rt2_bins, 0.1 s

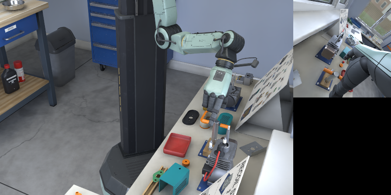R 577 68 164, 3 -2 -100, 67 -74 4, 82, tips 19 -12 148, 20 125 149, 8 53 91, -13 48 80. Camera 1486 -505 887, -80 27 -53, 31 95 0

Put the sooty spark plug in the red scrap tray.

0 129 128 130 128 128 130 75 128 129 128 128 128 128 128 128 128 128 128 128
